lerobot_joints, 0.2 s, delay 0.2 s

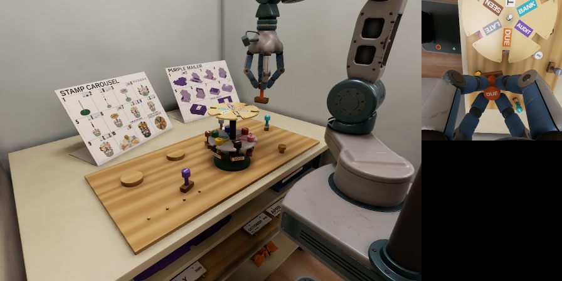R joints 46 -56 -10 107 -4 83 53, 447 -66 280, -1 1 -100, 78 -63 -1, 20, tips 0 -19 157, 20 0 157, 0 20 157, -19 0 157. Torso joints 586. Base. Camera -85 543 452, 73 -53 -43, -60 -80 -2
{"j1.pos": 46.2, "j2.pos": -56.0, "j3.pos": -9.9, "j4.pos": 107.1, "j5.pos": -4.1, "j6.pos": 83.1, "j7.pos": 52.9, "grip.pos": 12, "thumb_x.pos": 0.0, "thumb_y.pos": -19.1, "thumb_z.pos": 156.9, "index_x.pos": 19.9, "index_y.pos": 0.0, "index_z.pos": 157.1, "middle_x.pos": 0.0, "middle_y.pos": 20.0, "middle_z.pos": 156.7, "ring_x.pos": -19.2, "ring_y.pos": 0.0, "ring_z.pos": 156.7, "t1.pos": 585.5, "forward.pos": 0.0, "left.pos": 0.0, "turn_left.pos": 0.0}

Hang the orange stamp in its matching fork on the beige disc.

{"j1.pos": 43.7, "j2.pos": -54.8, "j3.pos": -5.2, "j4.pos": 111.9, "j5.pos": -0.5, "j6.pos": 73.1, "j7.pos": 61.0, "grip.pos": 3, "thumb_x.pos": 0.0, "thumb_y.pos": -8.1, "thumb_z.pos": 151.7, "index_x.pos": 2.0, "index_y.pos": 0.0, "index_z.pos": 147.9, "middle_x.pos": 0.0, "middle_y.pos": 3.2, "middle_z.pos": 147.6, "ring_x.pos": -2.5, "ring_y.pos": 0.0, "ring_z.pos": 147.8, "t1.pos": 585.5, "forward.pos": 0.0, "left.pos": 0.0, "turn_left.pos": 0.0}
